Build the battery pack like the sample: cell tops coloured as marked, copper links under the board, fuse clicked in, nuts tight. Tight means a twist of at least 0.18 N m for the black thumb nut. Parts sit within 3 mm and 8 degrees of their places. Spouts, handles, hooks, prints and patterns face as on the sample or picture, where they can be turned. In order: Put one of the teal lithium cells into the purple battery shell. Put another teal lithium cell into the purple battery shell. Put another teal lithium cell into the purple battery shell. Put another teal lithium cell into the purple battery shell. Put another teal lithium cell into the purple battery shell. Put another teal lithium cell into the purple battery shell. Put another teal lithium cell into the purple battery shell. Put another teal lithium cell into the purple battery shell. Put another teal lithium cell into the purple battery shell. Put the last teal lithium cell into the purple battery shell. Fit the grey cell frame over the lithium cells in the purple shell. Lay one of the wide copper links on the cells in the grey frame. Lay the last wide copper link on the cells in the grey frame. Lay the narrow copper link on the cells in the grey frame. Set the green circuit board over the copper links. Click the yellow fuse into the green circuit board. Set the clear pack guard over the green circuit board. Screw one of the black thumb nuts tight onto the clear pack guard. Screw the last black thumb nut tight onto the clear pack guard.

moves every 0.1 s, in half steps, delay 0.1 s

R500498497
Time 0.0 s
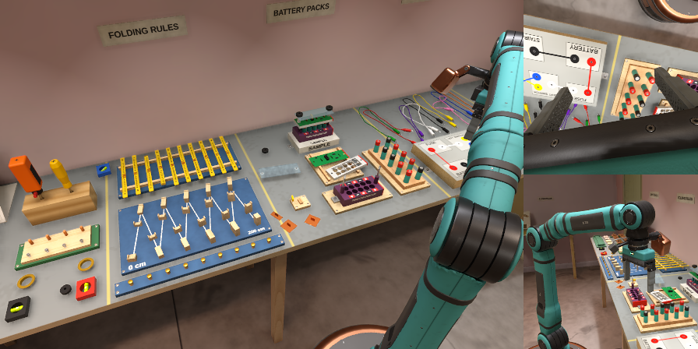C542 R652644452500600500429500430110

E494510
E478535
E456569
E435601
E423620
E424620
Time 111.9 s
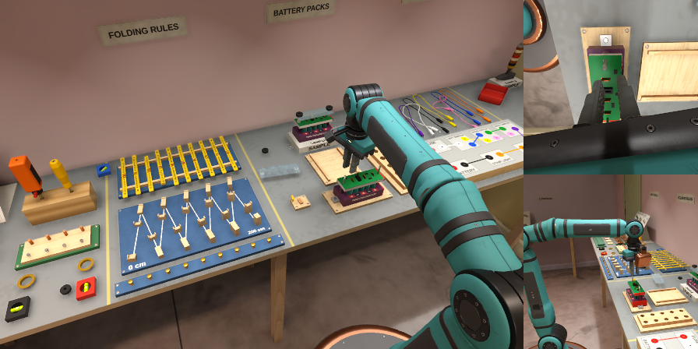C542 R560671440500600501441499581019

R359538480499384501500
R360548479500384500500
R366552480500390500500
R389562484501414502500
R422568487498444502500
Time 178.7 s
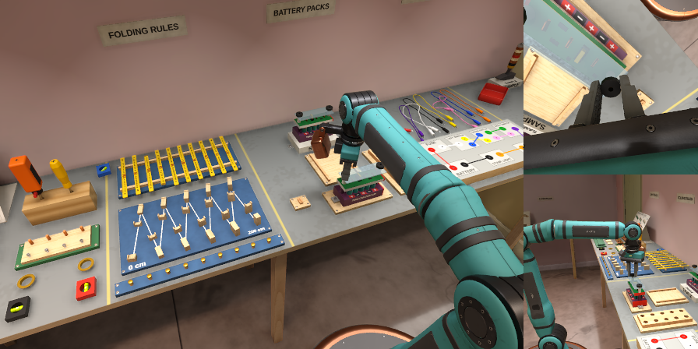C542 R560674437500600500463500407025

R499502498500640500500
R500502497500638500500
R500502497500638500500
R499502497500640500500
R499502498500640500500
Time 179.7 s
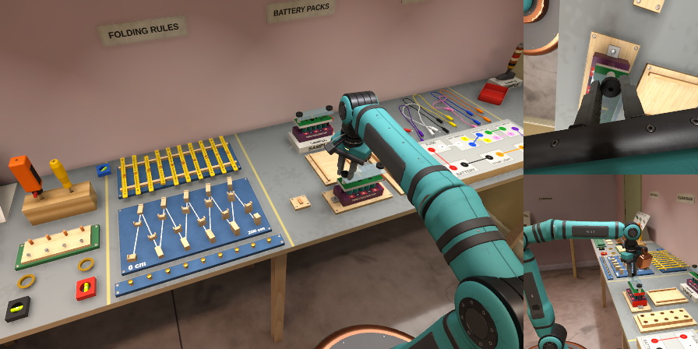C542 R559674437500600500432500573025

R500502500500638500500
R500502500500638500500
R500502500500640500500
R500502500500640500500
R500502500500640500500
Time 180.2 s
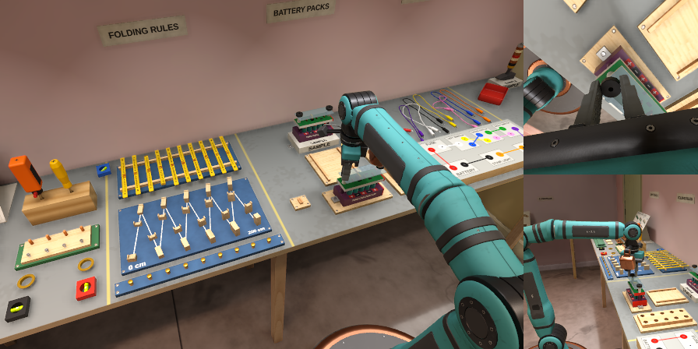C542 R559674437500600500526500597025

R502502499500638500500
R502502499500618500500
R501502499500578500500
hold
hold
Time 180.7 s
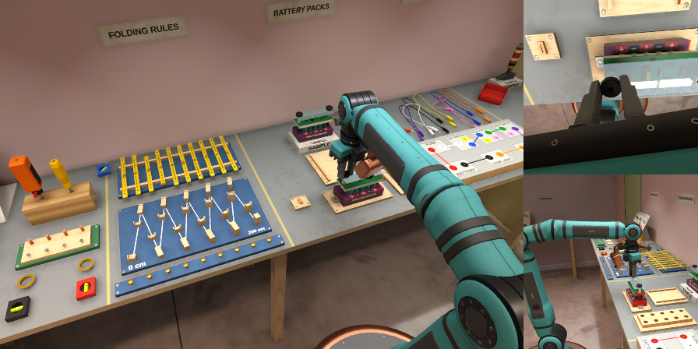C542 R559674437500600500588500547025

hold
hold
R501500498500456500510
R501500498500410500500
R501498498500372500500
R500494497502364501500
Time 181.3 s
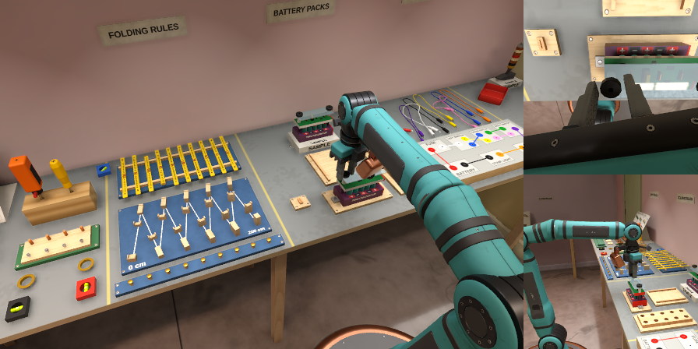C542 R559675438500600500579500562035

R500494497501362502500
R501494497502362499500
R501494497502362499500
R502496496502362500500
R500496496500362500500
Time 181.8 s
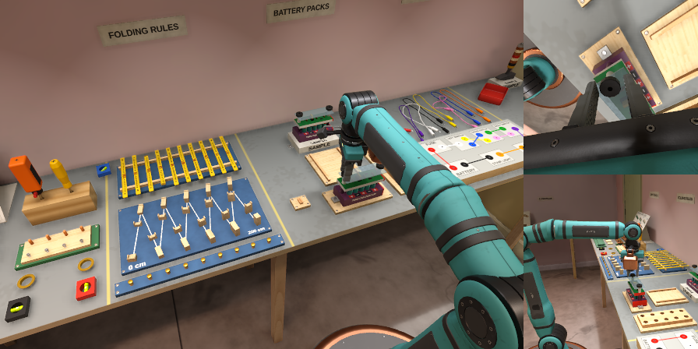C542 R559674437500600500490500600035

R501498496500362500500
R501498498500362500500
R501498498500362500500
R502498499500362500500
R501498497502362499500
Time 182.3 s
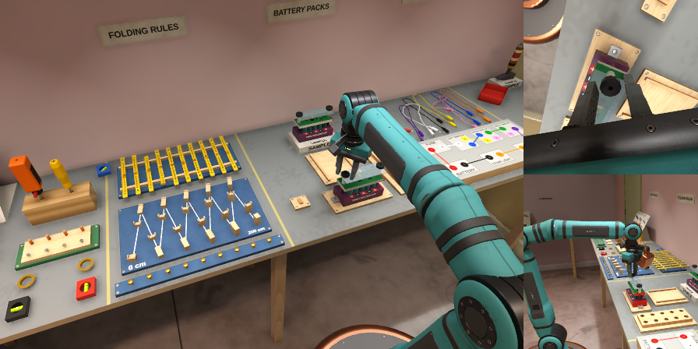C542 R559674437500600500411500545035

R501498498501362502500
R500498498500362502500
R500498498500362500500
R501498498502362501500
R501498498502362501500
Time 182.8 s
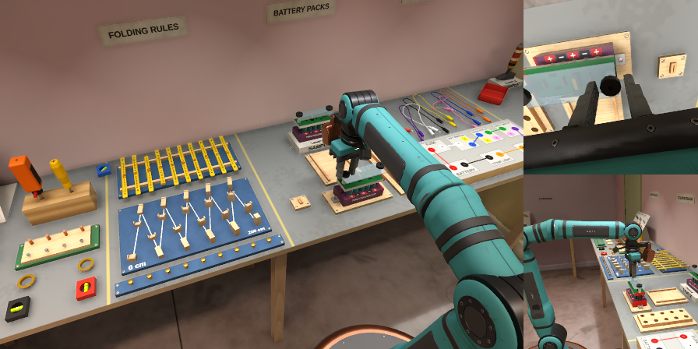C542 R559674437500600499414499449035

R501498499500362500500
R500498497500362500500
R501498497500362500500
R502496498500362500500
R502498498500362500500
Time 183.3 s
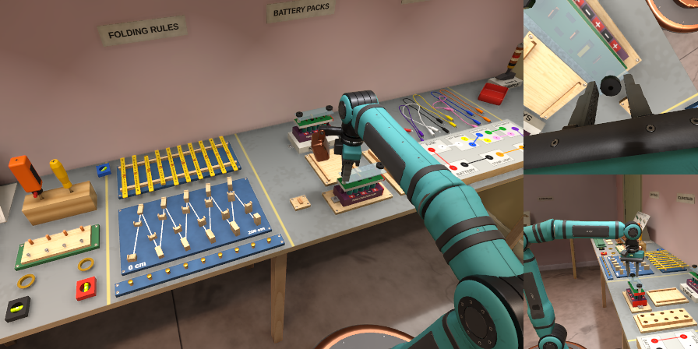C542 R559674437500600500498500400035

R500498498500362500500
R501498498500362500500
R501498498500364500500
R501498499500364500500
R501498497500382500500
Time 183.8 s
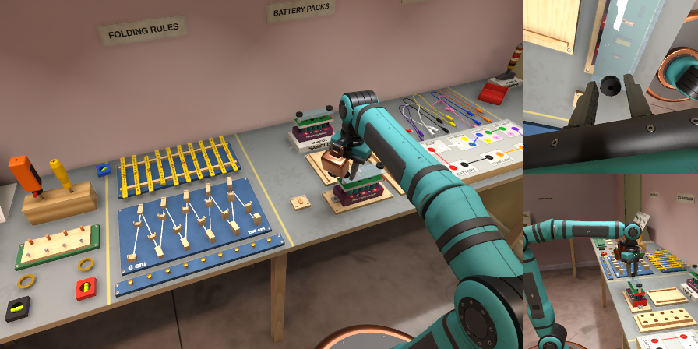C542 R559674437500600500583500445035

R499498498500424500500
R500498498500486498481
R500498498500554498500
R500498498500604500500
R500498498500630500500
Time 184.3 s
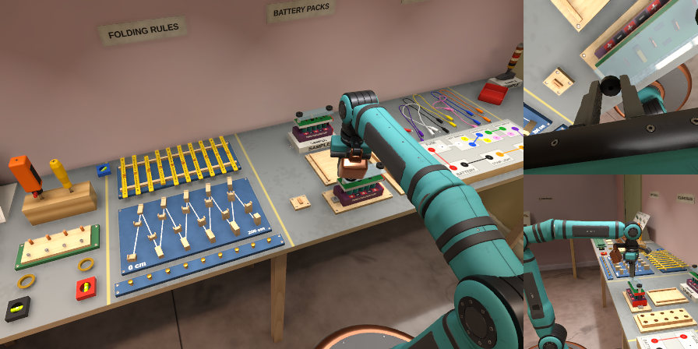C542 R559674437500600500599500484025

R501498497500638500500
R501498497500638500500
R500498497500638500500
R501498498500638500500
R501498498500638500500
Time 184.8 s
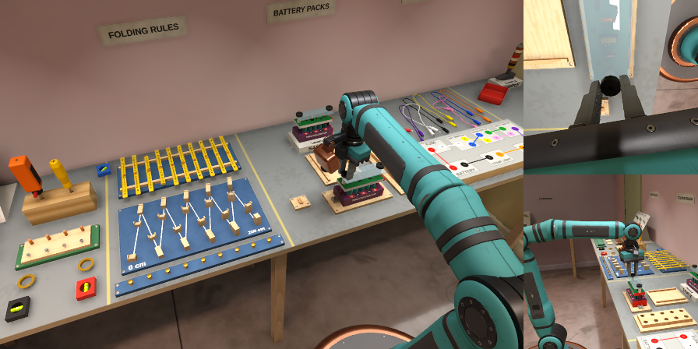C542 R559674437500600500543500409025

R500498498500638500500
R500498498500638500500
R500498498500638500500
R501498497500638500500
R501498497500638500500
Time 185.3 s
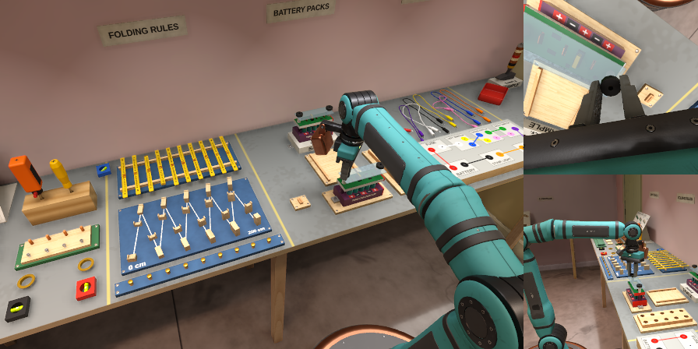C542 R559674437500600500446500416025

R500498497499638501500
R499498497499638502500
R501498498499638502500
R500498498500638502500
R500498498500638502500
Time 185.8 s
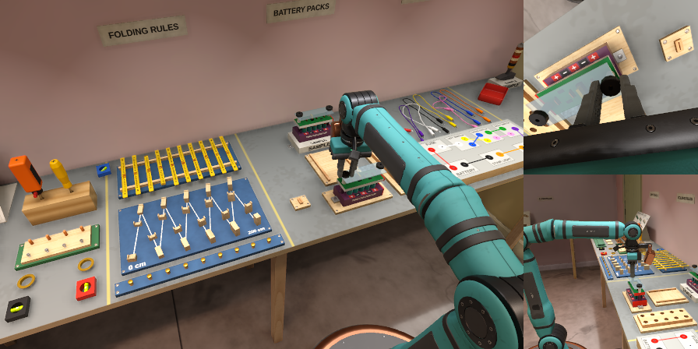C542 R559674437500600500400500500025

R500498498500638500500
R499498498501638502500
R501498497501638502500
R500498497500638500500
R501498498500638500500
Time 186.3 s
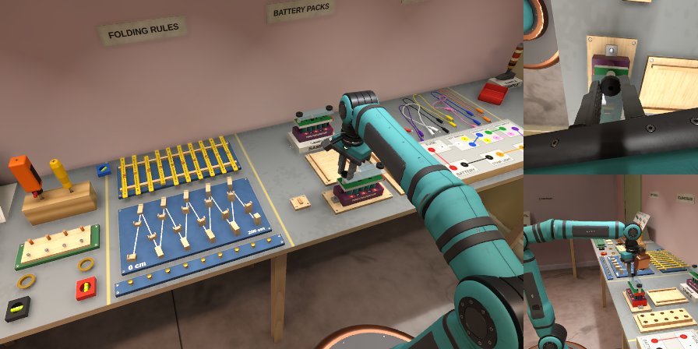C542 R559674437500600500447500585025

R501498498500638500500
R500498498500638500500
R500498498500638500500
R500498498500638500500
R501498497500636500500
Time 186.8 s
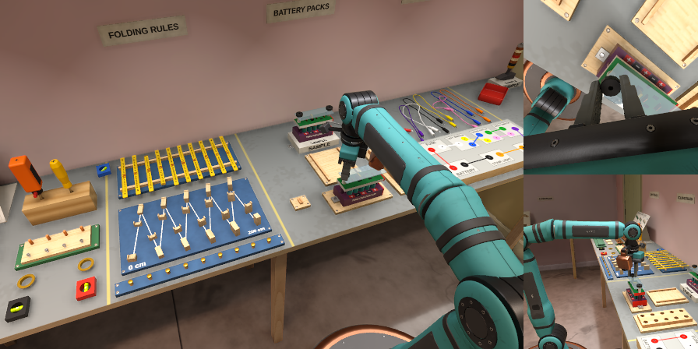C542 R559674437500600500543500590025

R500498497500602500500
R501498499500558500500
hold
hold
hold
